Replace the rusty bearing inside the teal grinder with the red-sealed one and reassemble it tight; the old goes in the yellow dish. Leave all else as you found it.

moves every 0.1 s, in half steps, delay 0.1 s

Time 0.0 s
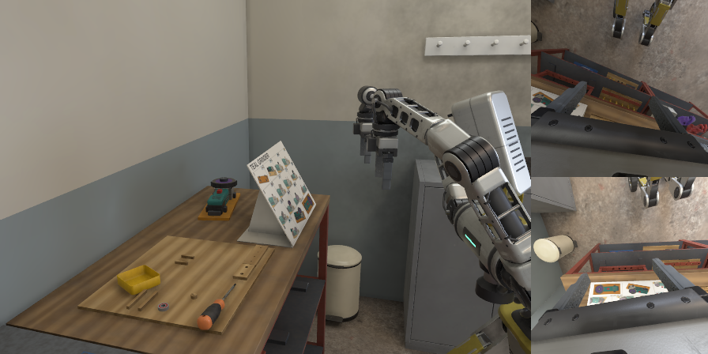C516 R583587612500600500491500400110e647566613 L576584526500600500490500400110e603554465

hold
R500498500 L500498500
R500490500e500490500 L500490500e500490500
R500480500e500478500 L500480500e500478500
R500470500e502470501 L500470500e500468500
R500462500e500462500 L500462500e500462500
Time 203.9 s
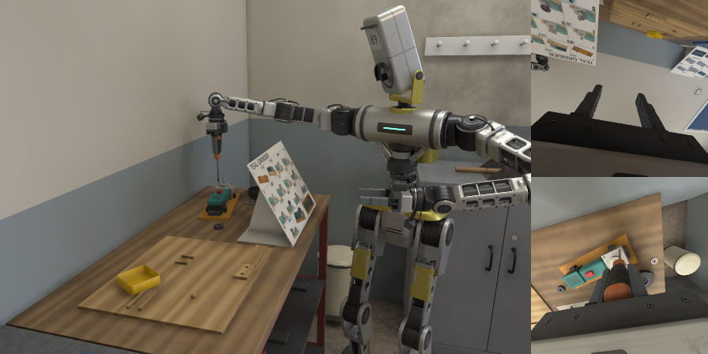C516 R444597690498600500549501587029e516556694 L561594530401500515485500401060e684577506

R500500500500616500500
R502500501500618500500
R500500500500618500500
R500500500498618499500
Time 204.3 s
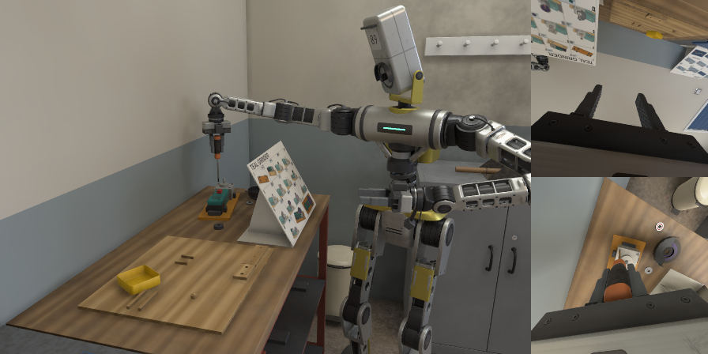C516 R444597690499600501598501518029e515556694 L561594530401500515485500401060e684577506

R500500500498618499500e495504497
R500500500500610500500
R500508500500568500500
R501516498500516500500
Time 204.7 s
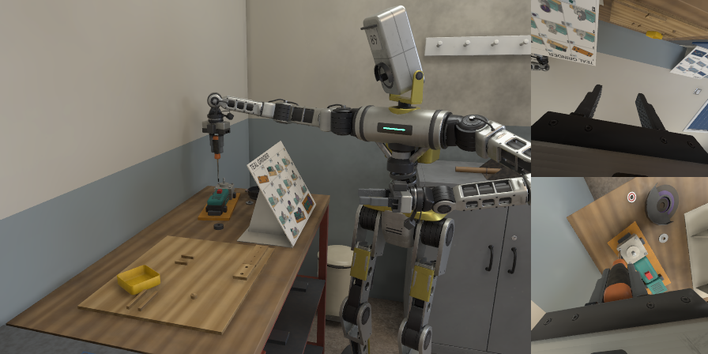C516 R444597690500600501581500441029e515556693 L561594530401500515485501401060e684577506

R500512500500458500500
R500506500500414500500
R499506502500392500500
R499506502500388500500e504506505
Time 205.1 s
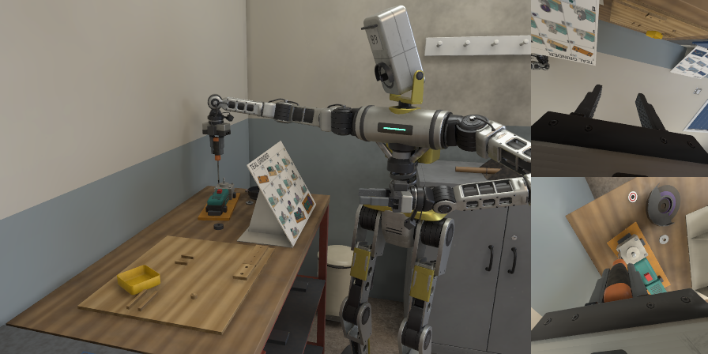C516 R444599690500600501597500475029e515556694 L562594530401500515485500401060e684577506

R497506501500388500500
R497506501502388501500
R498506499502386501500
R497506501500386500500
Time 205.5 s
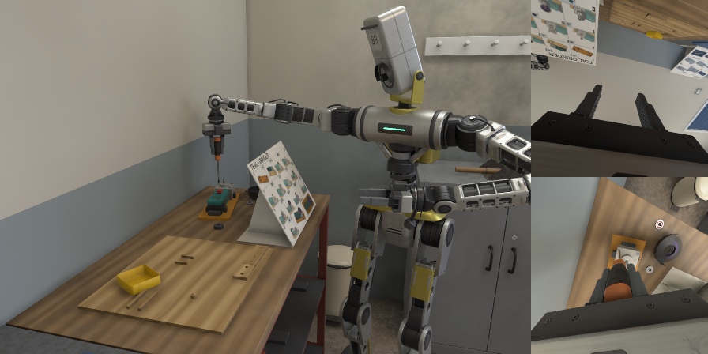C516 R444599690499600501584500554029e516556694 L562594530401500515485501401060e684577506

R497506501500388500500
R497506501499388502500e504504505
R497506501499386502500
R497506501500386500500
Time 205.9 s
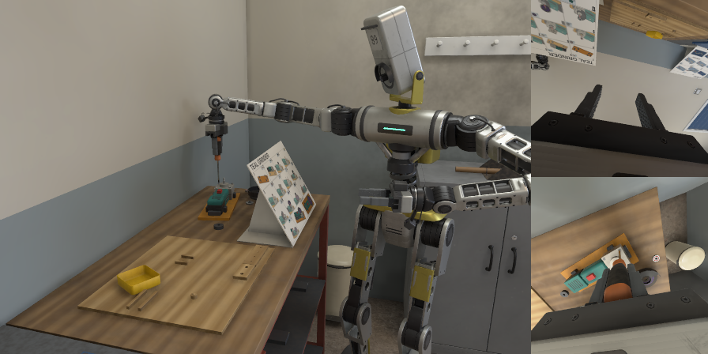C516 R444599690499600500517500599029e516556694 L562594530401500515485500401060e684577506

R498506499500388500500
R498506499500388500500
R498506499500388500500
R498506499498388499500e497506501
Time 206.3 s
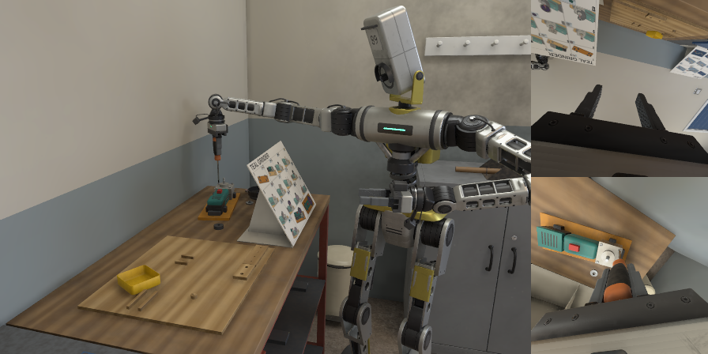C516 R444599690499600500439500580029e516556694 L562594530401500515485500401060e684577506

R498506499498386499500
R498506499498386499500
R500506500498388499500
R500506500498388499500
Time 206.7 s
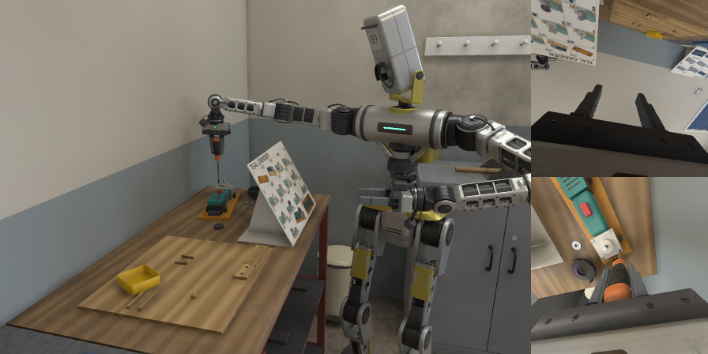C516 R444599690500600499400500509029e515556694 L562594530401500515485500401060e684577506

R500506500498386499500
R500506500498386499500
R500506500498388499500e497506501
R500506500500396500500
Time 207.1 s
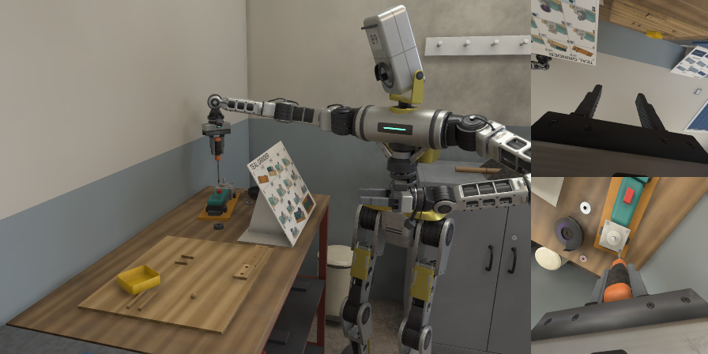C516 R444599690501600499419500441029e515556693 L562594530401500515485500401060e684577506

R498506499500432500500
hold
hold
hold
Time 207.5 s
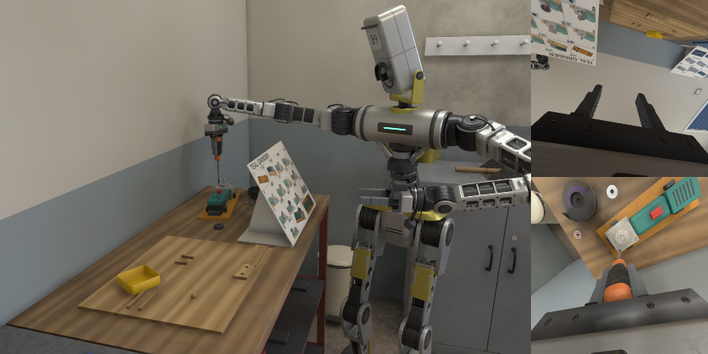C516 R444599690501600500457500410029e515556693 L562594530401500515485500401060e684577506

R500494500
R500484500498506499500
R500480500500546500500
R498482499500590500500
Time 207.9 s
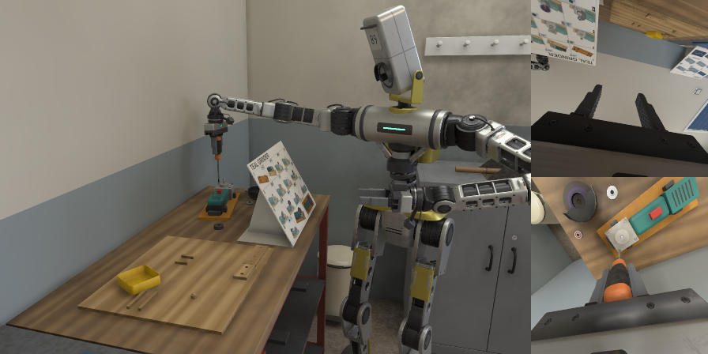C516 R444597690501600499452500412029e514556693 L561594530401500515485500401060e684577506

R498488496500612500500
R499492494500616500500
R500494493500616500500
R500496493500618500500
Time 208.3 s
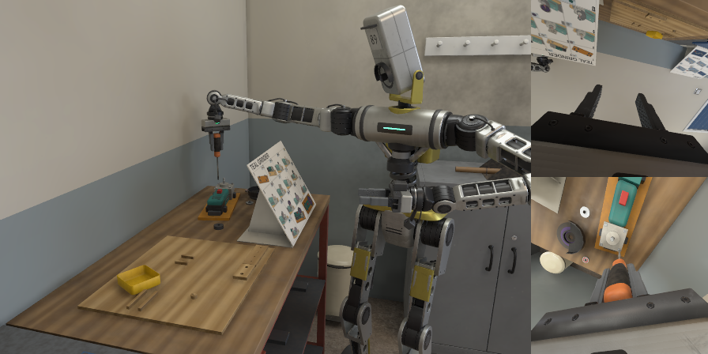C516 R444595689500600499406500465029e514556692 L561594530401500515485500401060e684577506

R498498489500618500500e497506501
R499498487500616500500e498508499
R499500487500616500500
R499502487500616500500
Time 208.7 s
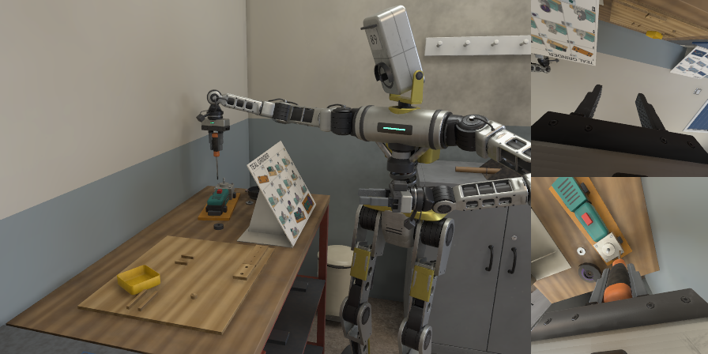C516 R444594687500600499419500558029e514556692 L561594530401500515485501401060e684577506

R499500487499616502500
R499500487499618502500
R499500487500618500500
R499500487498616499500
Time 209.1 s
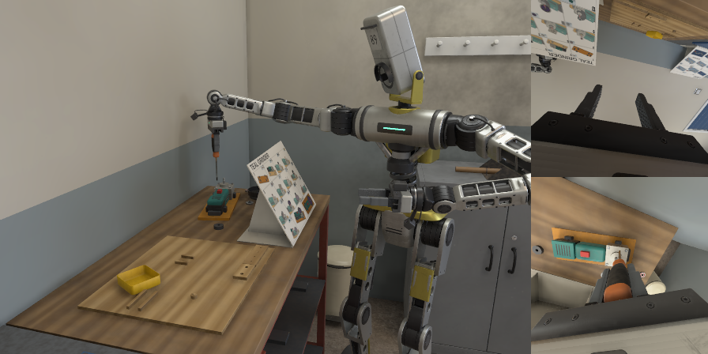C516 R443594684498600500493500600029e514556692 L561594530401500515485500401060e684577506

R500500486500616500500
R499500487500616500500e495504497
R499500487500616500500e493506496
R499500487500618500500e493504496
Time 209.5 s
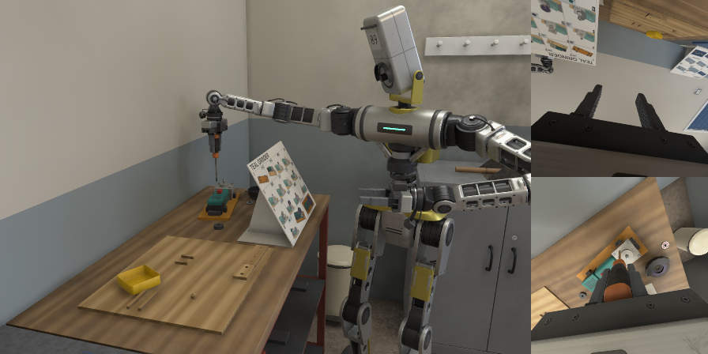C516 R443594681499600501563501578029e513556692 L561594530401500515485500401060e684577506

R502502487500618500500e495500497
R502502487498616499500e498500496
R500500486498616499500e494502494
R499500487500618500500
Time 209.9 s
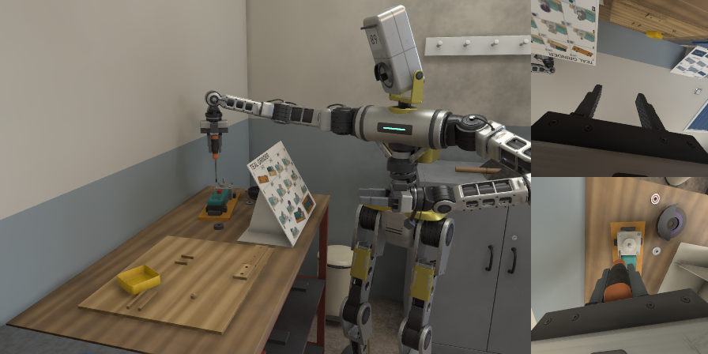C516 R443595678500600501600500491029e512557691 L561594530401500515485500401060e684577506

R499500487500618500500
R500500488500608500500
R500500493500568500500
hold
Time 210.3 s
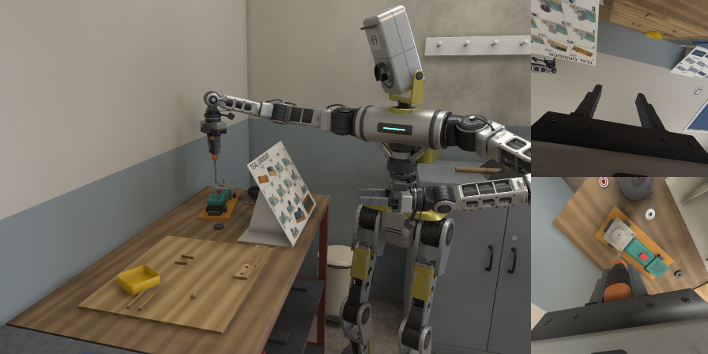C516 R443595676500600501562501422029e511557690 L561594530401500515485500401060e684577506

R500500500500504500500
hold
hold
R501512498
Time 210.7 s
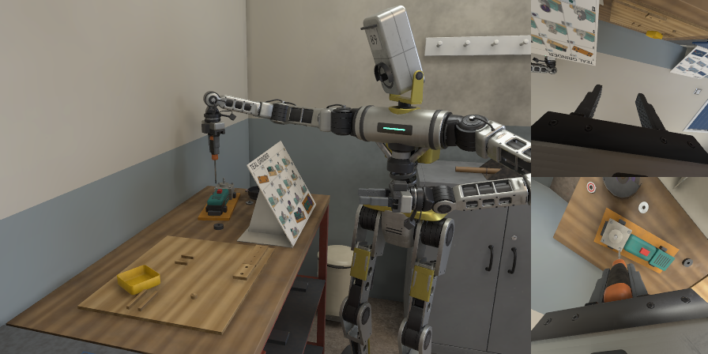C516 R443595676500600501558501419029e511557690 L561594530401500515485500401060e684577506

R501522498498500499500
R500524500
R499520502500492500500
R500512500499452502500
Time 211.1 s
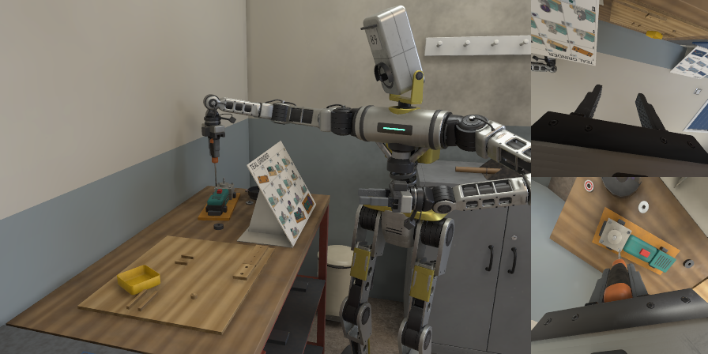C516 R443599675501600500558500419029e512557690 L561594530401500515485500401060e684577506

R500506500500408500500
R498506499500386500500
R498506499500382500500
R500506500500382500500
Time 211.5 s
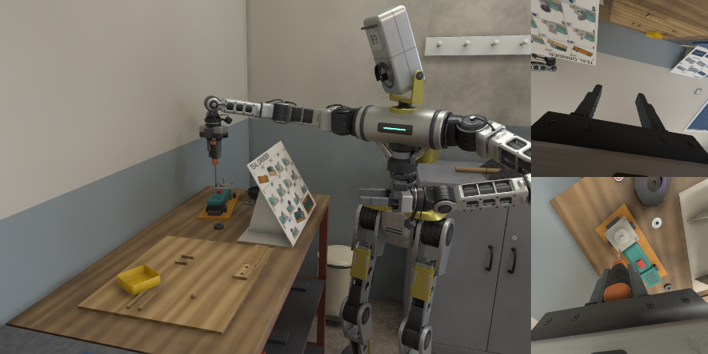C516 R443599675500600501593500463029e512556691 L562594530401500515485500401060e684577506

R498504499500382500500e499504502
R498504499500382500500
R498504499500382500500
R498504499500382500500
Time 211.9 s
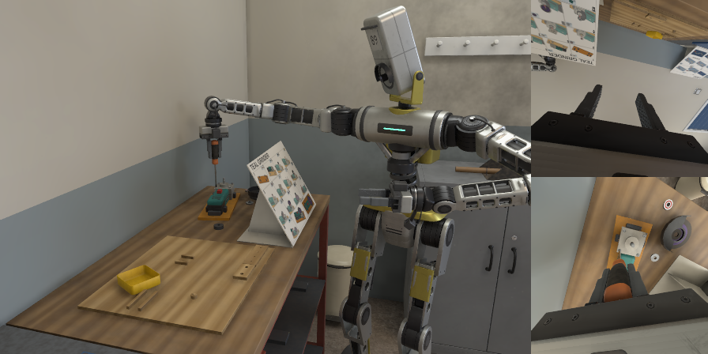C516 R443600675499600501588500547029e513557691 L561594530401500515485500401060e684577506

R498504499500382500500
R498506499498382499500
R498506499498382499500
R498506499500382500500e500506500 Le499500502
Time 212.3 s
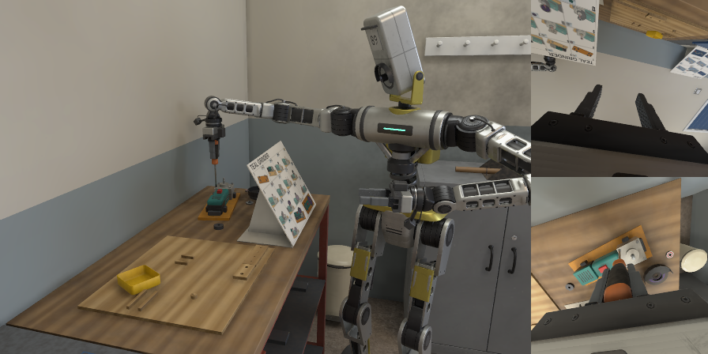C516 R443600675499600500520500598029e513556691 L562594530401500515485500401060e684577506

R498506499500382500500
R498506499498382499500
R498506499498382499500
R498506499498382499500
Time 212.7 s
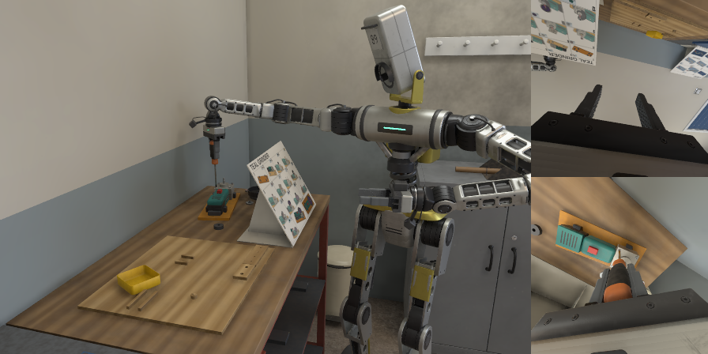C516 R443600675500600500430500571029e513556691 L562594530401500515485500401060e684577506

R498506499500382500500
R500506500498382499500
R500506500498382499500
R500506500498382499500
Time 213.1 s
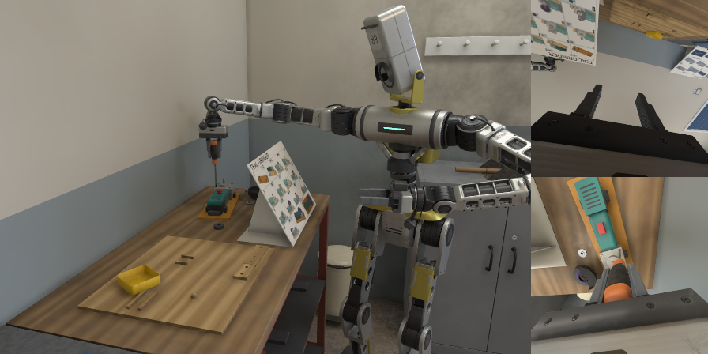C516 R443600675500600499400500491029e513556691 L562594530401500515485500401060e684577506

R498506499498382499500e497504501
R498506499500382500500
R498506499500390500500
R498506499498430499500
